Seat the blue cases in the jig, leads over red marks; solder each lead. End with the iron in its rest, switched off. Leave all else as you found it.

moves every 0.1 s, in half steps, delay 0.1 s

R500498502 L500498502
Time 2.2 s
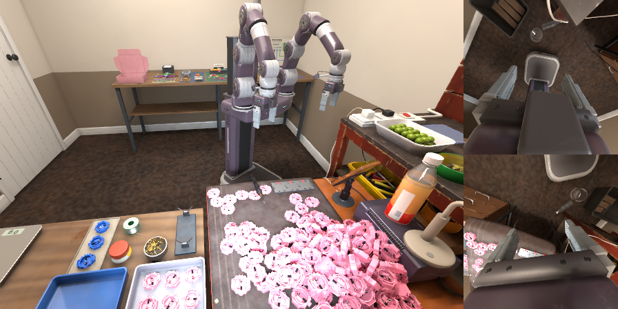C532 R538602467500600501575500567094e521498516 L623595505500600499425500434094e600504560

R500494502 L500494502
R500482502e500484500 L500482502e500484500
R500466502e500466500 L500466502e500466500
R500452502e500456502 L500452502e500456500
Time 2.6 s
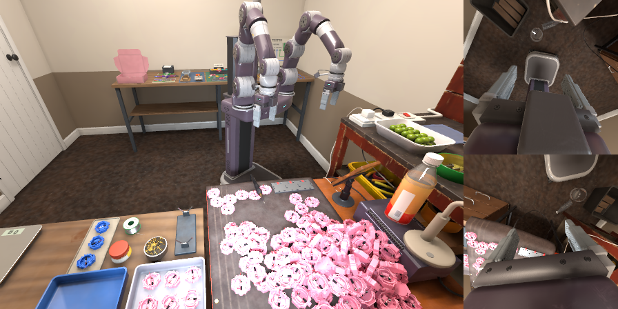C532 R538598467500600501575500567094e521495516 L624591505500600499425500434094e600501561

R500448502e497456506 L500448502e499456504
R500450502e499458506 L500450502e499458504
R500456502e500458502 L500456502e500458500
R500458502e500458498 L500458502e500458500
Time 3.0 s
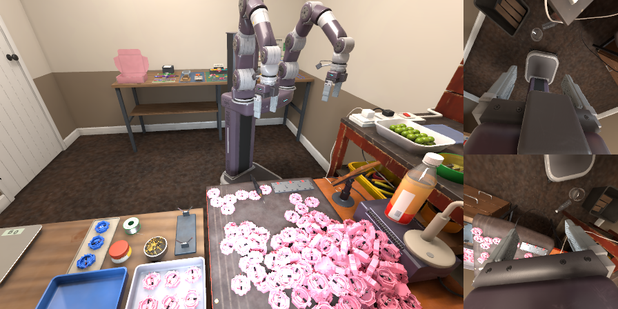C532 R538588467500600501575500567094e521486517 L624581506500600499425500434094e600491561

R500458502e500458498 L500460502e500458498
R500458502e500458498 L500458502e500458500
R500462502e501458496 L500462502e500460498
R500470502e503462492 L500470502e503462496
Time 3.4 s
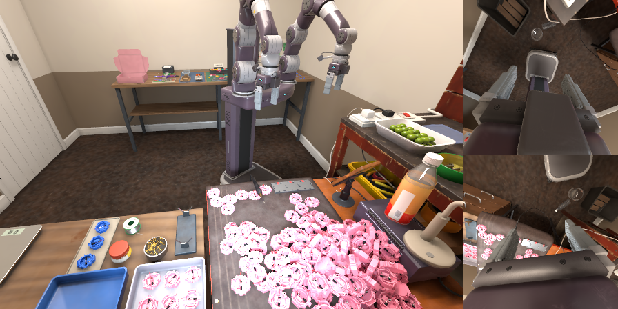C532 R538579467500600501575500567094e521477517 L624572506500600499425500434094e600483561

Re503478494
hold
hold
hold
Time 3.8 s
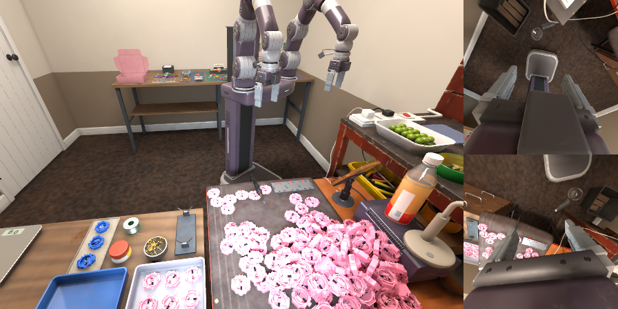C532 R538578467500600501575500567094e521474516 L624571505500600499425500434094e600480560

hold
hold
B502495498
B507487493
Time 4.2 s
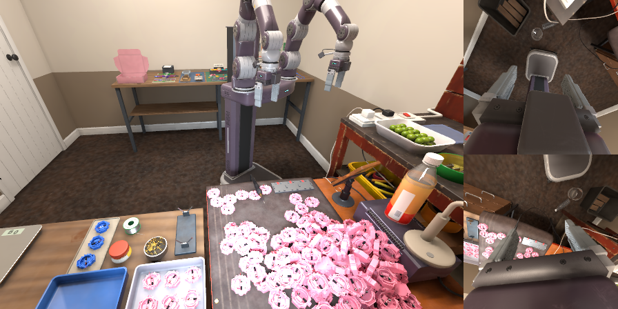C532 R538577467500600501575500566094e521474515 L623571505500600499425500434094e600480560

B512477488
B516467483
B520459479
B524452475
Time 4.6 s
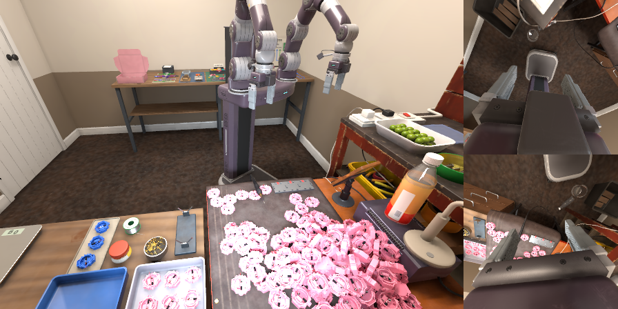C532 R528577454500600501578500563094e513474503 L615571488500600499422500437094e594480544

B526446473
B528442471
B529439469
B530438468
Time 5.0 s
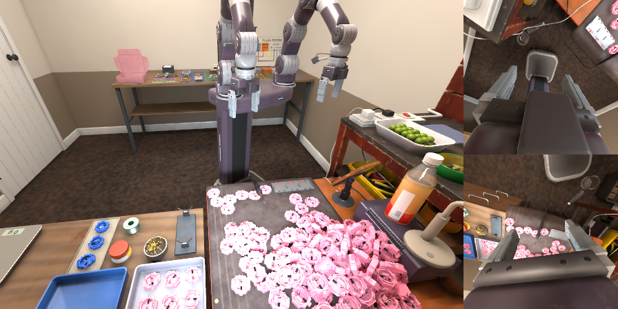C532 R507578430500600501583500556094e497474481 L597571457500600499417500444094e581480515

B530438468
R498498502 B529440469
B527444471
B525449474
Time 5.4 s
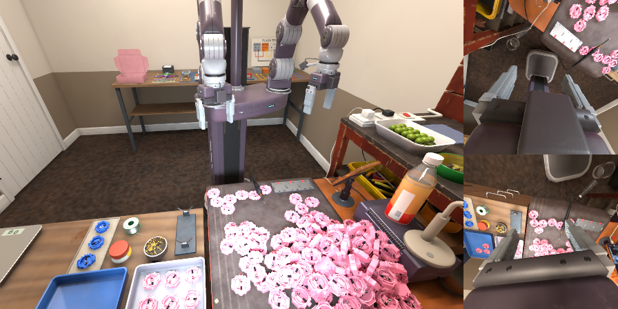C532 R483578408500600501588499548094e477474460 L575571426500600500412500452094e564480485

B522456477
B518463481
B514472485
B509481490
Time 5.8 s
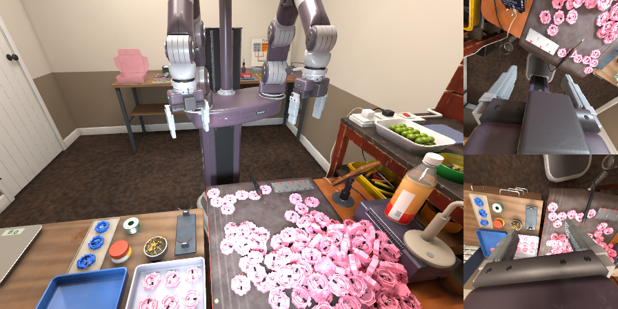C532 R466578395500600501590499543094e464474447 L559571408500600500410500457094e553480468

B505490495
hold
hold
hold
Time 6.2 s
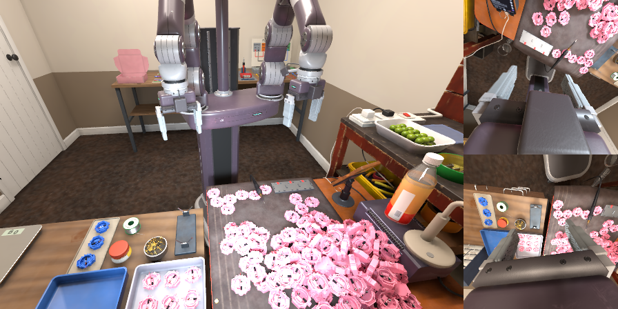C532 R464577393500600501591500542094e462474445 L557571406500600499409500458094e551480465

hold
hold
hold
hold
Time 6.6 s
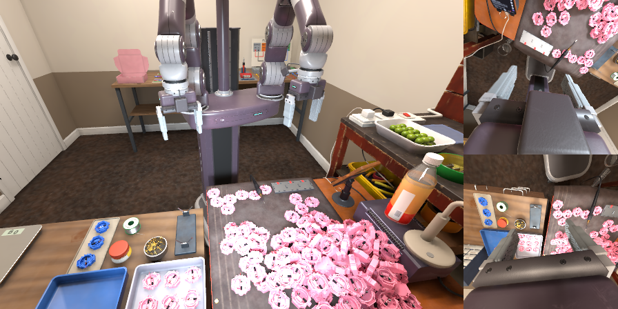C532 R464578393500600501591500542094e462474445 L557571405500600499409500458094e551480465

hold
hold
hold
hold
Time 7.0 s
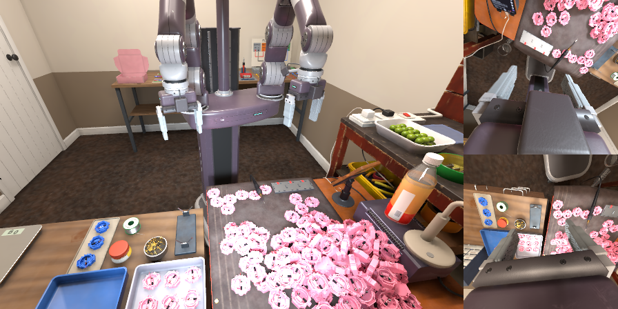C532 R464578393500600501591500542094e462474445 L557571406500600499409500458094e551480465

hold
hold
R486510498500500500468 L515500506496502499460
R469526493 L535502510494504497460
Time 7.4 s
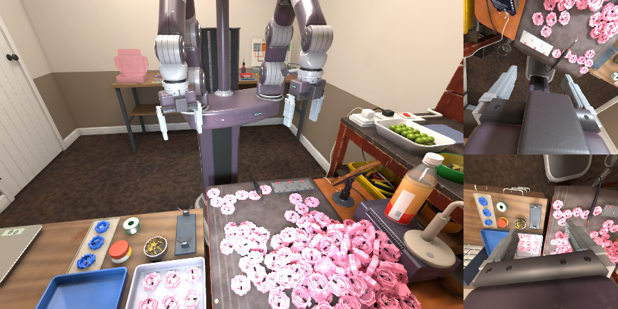C532 R463578393500600501591499542077e462474444 L558571406500600498409500459089e551480465

R447544487 L563502514489506494460
R430558483 L582504519485508494472
R418566481498502502500 L594504523483510493500
R414568480 L599506524481510493500
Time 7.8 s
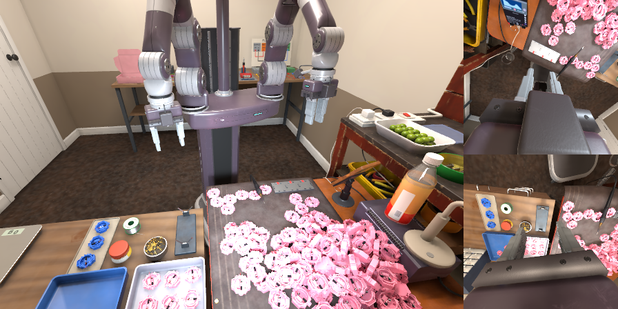C532 R452588390501600502591498542062e459477436 L572572409503599490407499463030e554479469

R414568480 L601506524481510493500
R414568480 L601504524481510491500
R414570480 L601504524481510491500
R414570480 L601504526481510493500
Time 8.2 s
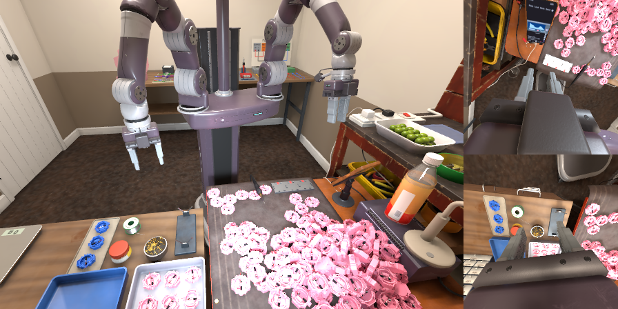C532 R432605385501600501591498541062e445488418 L595573414507596474404499471030e561478475

R414568478 L599506526481510493500
R414568478497502504500 L601504524481510493500
R414568480 L601504524481510493500
R414568480 L597504524481510495500
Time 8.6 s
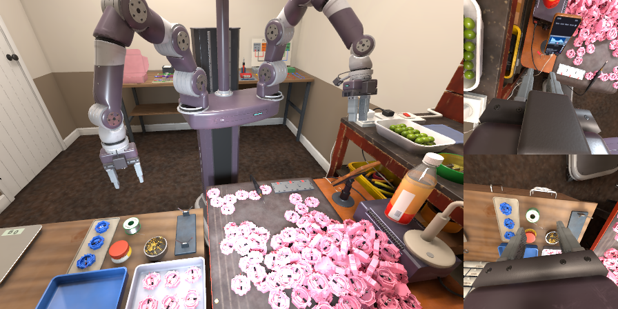C532 R414620380501600501591499540062e431501408 L616574419508592461402499479030e570481477

R414568480 L584506522483508495500
R414568480 L568504517485506495500
R414570480 L547500512490504496500
R418570481 L525500508494502497500
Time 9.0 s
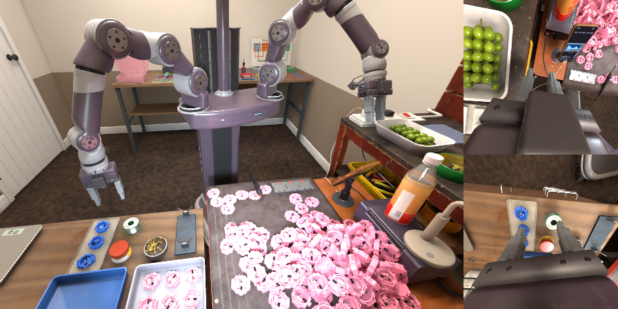C532 R397635376501600501591499540062e418517403 L630575422507587451401499484030e579485478

R437568486
R459562491
R480546497 L502498502
R494526499
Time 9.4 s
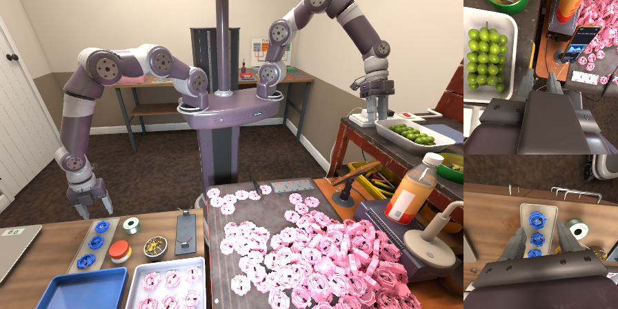C532 R387648374501600501591499540062e412531401 L631575422508587450401500484030e579485478

R500510500
hold
hold
hold
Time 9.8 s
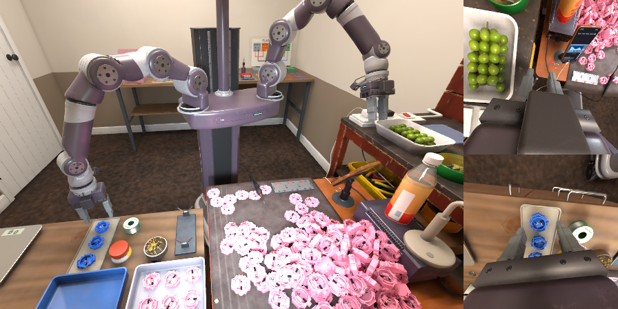C532 R387650373500600500591500541062e412533401 L631575422508586450401500484030e579485478

hold
hold
R500496502 L501498504
hold
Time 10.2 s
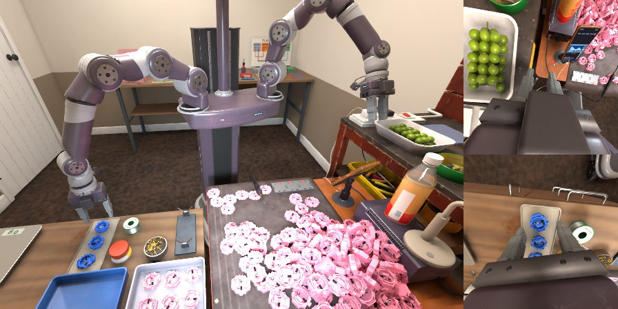C532 R387650373500600500591500541062e412532401 L631575423508586450401500484030e579485478

R502496502
R502496502
L502500502
hold
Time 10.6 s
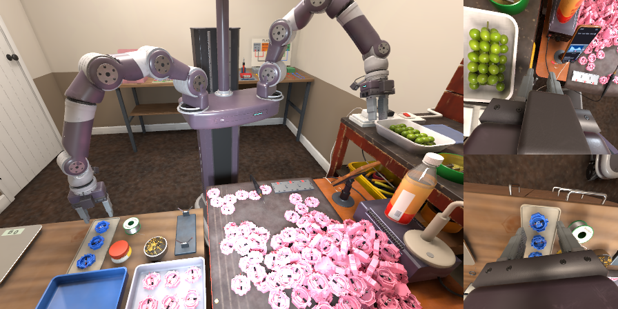C532 R387649374500600500591500540062e412532401 L632575423508586450401500484030e579485478

hold
hold
hold
hold
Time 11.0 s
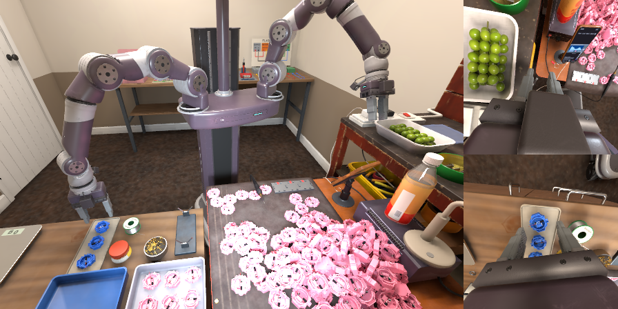C532 R387649374500600500591500540062e412532401 L632575423508586450401500484030e579485478

R500506500500496500497
R498514498500492500500
R496524497500484500500
R497534495500480500500
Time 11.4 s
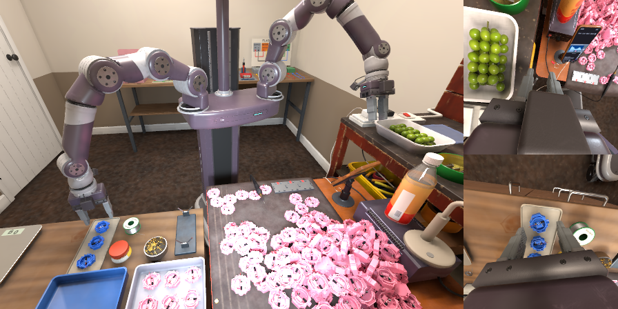C532 R387652373500600500589499546062e411535400 L632575423508586450401500484030e579485478

R499538496498482502500
R498536498498488502497
R500526500
R500514502500498500500
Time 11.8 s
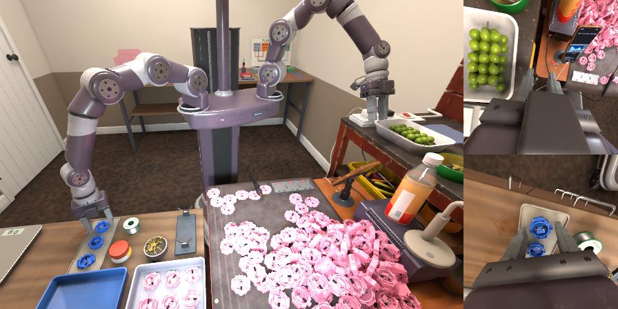C532 R386660372500600500584500554056e410543399 L632575423508587450401500484030e579485478

hold
hold
hold
R502498502500500500497
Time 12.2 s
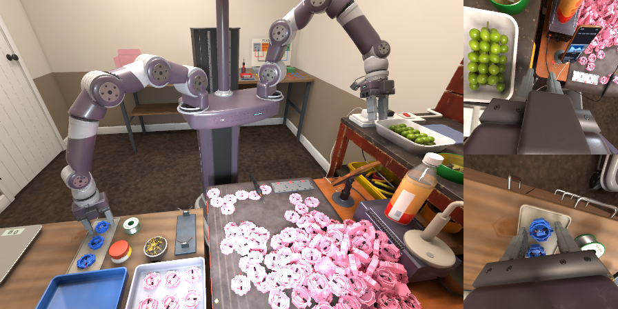C532 R386661372500600500584500555056e410543399 L632575423508586450401500484030e579485478

hold
R500498500500500500497
R500498500500500500497
R502498502500500500497
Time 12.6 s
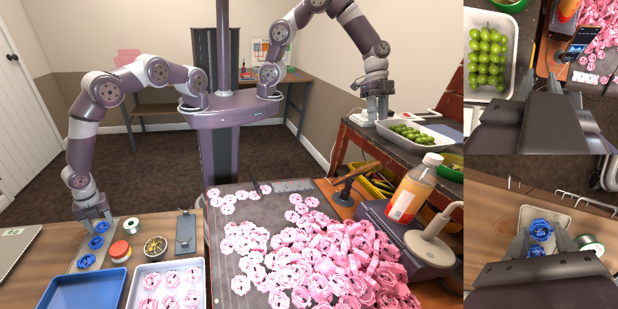C532 R386661372500600500584500555050e410544399 L632575423508586450401500484030e579485478

R502498502500500500497
R500498502498500500497
R500498502498500500497
hold
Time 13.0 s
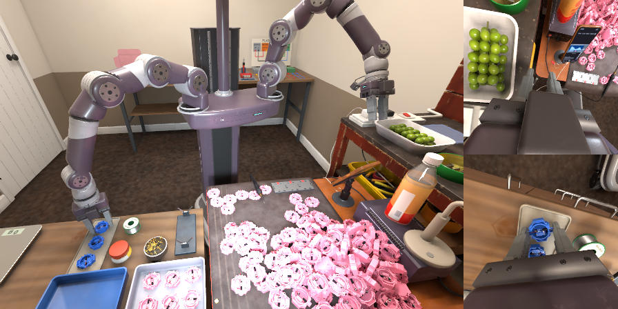C532 R386661372500600500584500555047e410543399 L632575423508586450401500484030e579485478

R500498502500500500497
hold
hold
R502480502
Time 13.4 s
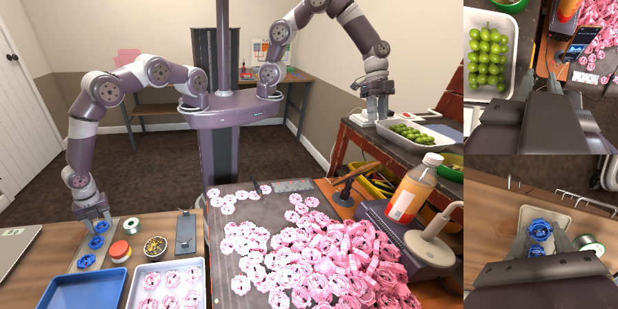C532 R386661372500600500584500555046e410544399 L632575423508586450401500484030e579485478

R506458503
R519434505500506500500
R541422509500512500500
R567430515500520500500
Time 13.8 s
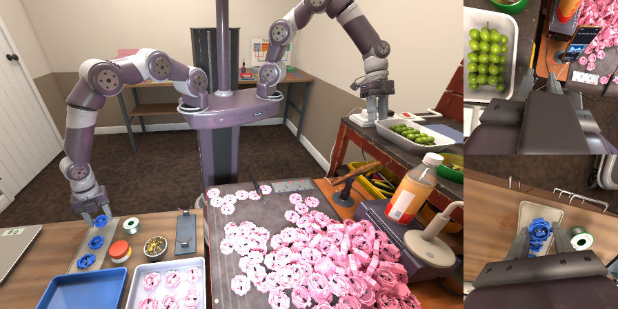C532 R390649373500600499586500551046e413531400 L632575423508587451401500484030e579485478

R588448518500528500500
R602462520500532498500
R606466523500532498500
R604468523500532498500
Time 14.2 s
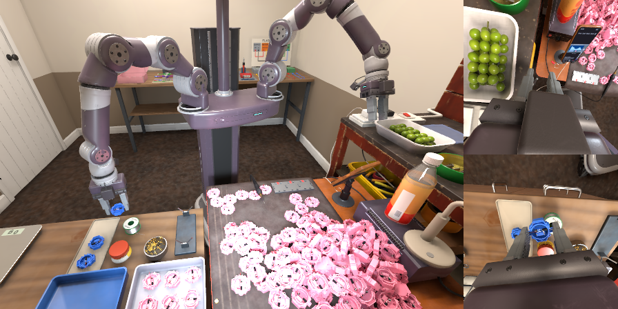C532 R407641376499600499594501534046e422520400 L632575423508587451401500484030e579485478

R604470523500532498500
R606470523500532498500
R606468523501530496500
R608468521501532496500
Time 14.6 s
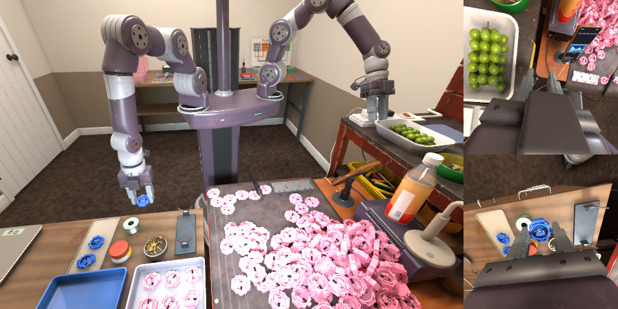C532 R432633381499600499600501510046e439508400 L632575423508587451401500484030e579485478

R606470521500532498500
R606472523500532498500
R608474523500532498500
R610478524501532496500
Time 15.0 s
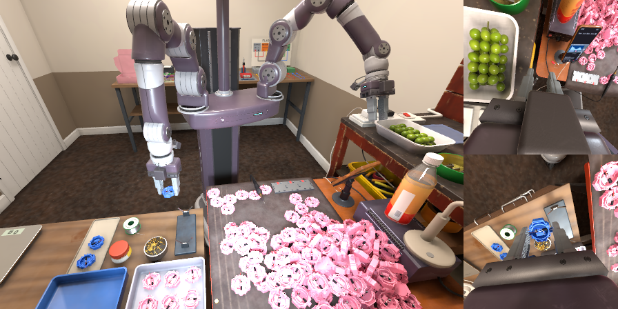C532 R454627386499600500599501486046e456502402 L632575423508587451401500484030e579485478

R610482524501532496500
R610484524500532498500
R610486522500534498500
R610490522501534496500
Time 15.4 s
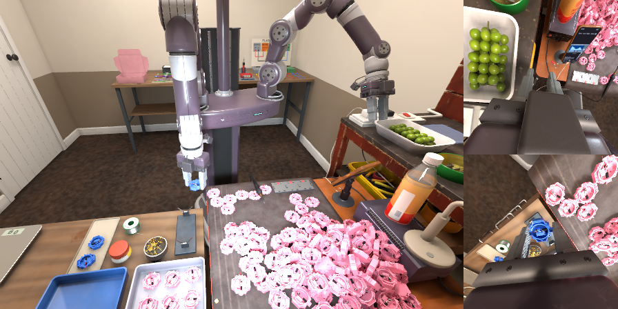C532 R473624390499600500594501466046e469499405 L632575423508587451401500484030e579485478

R610494524501532496500
R612498524500532498500
R612498524500534498500
R610500524501534496500
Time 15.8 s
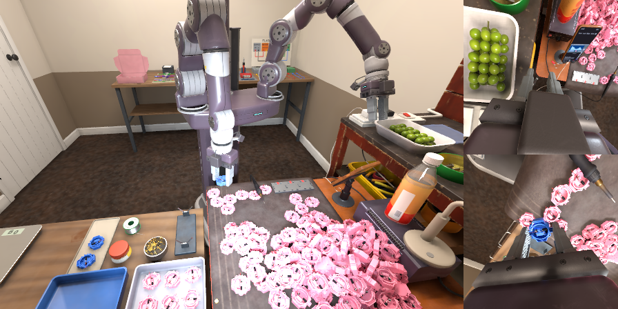C532 R499623395499600500581501442046e489499412 L632575423508587450401500484030e579485479

R610500524501534496500
R608500523501532496500
R610500524501532496500
R607502525501532496500
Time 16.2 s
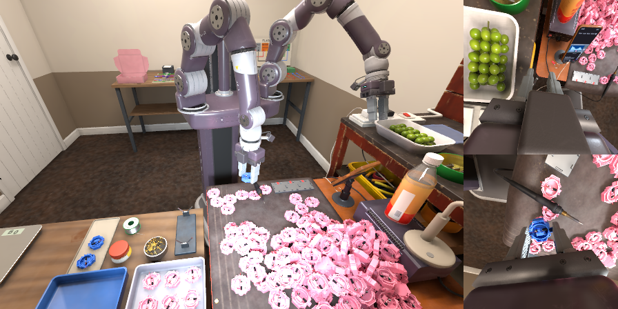C532 R521624399499600500565500424046e503501418 L632575423508586450401500484030e579485479

R607500525500534498500
R610500524500534498500
R610500524501534496500
R608500523501534496500
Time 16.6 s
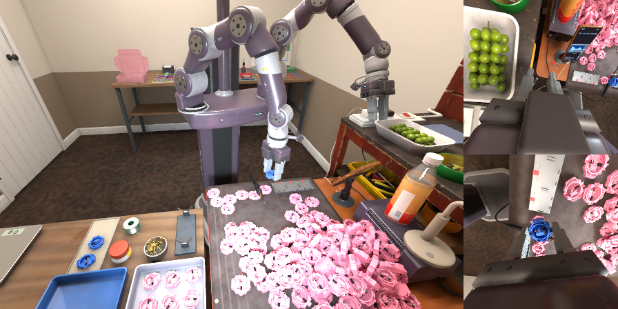C532 R544624404499600499545500411046e514507423 L632576423508586450401500484030e579485479

R606500523500532498500
R608500523500532498500
R604502523501532496500
R582518517501526496500
